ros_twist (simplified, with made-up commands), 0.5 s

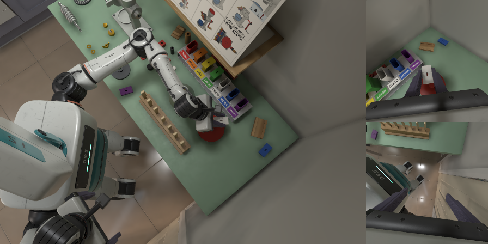R 250 -170 328, 0 0 -100, 64 -77 0, 128. L 618 189 118, 57 5 -82, 9 -100 0, 31. Camera 474 -51 1063, -1 23 -97, 100 6 0

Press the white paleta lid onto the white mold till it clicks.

right_twist: {linear: {x: 0.000, y: 0.000, z: 0.000}, angular: {x: 0.00, y: 0.00, z: 0.00}}
right_gripper: {position: 0.128}
left_twist: {linear: {x: 0.019, y: 0.236, z: 0.042}, angular: {x: -0.01, y: 0.00, z: 0.85}}
left_gripper: {position: 0.022}
